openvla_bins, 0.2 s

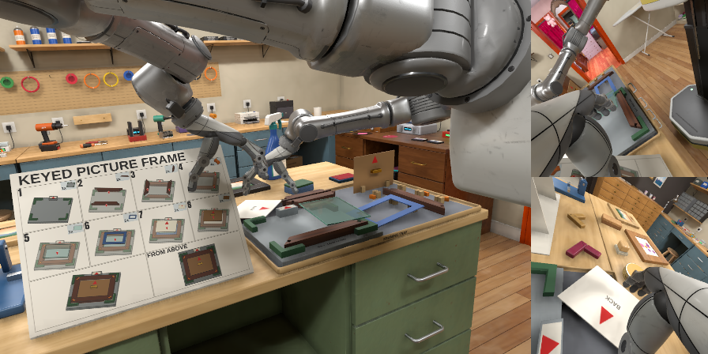R 15 50 1094, 8 98 20, -97 3 23, 104, tips 7 -25 126, 25 128 126, 7 128 126, -11 128 122. L -73 12 725, 7 96 26, -90 17 -40, 104, tips 7 24 126, 25 -126 126, 7 -127 126, -12 -127 123. Base. Camera 1266, -7 -96 -26

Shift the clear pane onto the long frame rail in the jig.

161 129 110 130 102 123 255 128 128 128 128 128 128 128 128 128 128 128 128 128 128 128 128 128 128 254 128 128 128 128 128 128 128 128 128 128 128 128 128 128 128
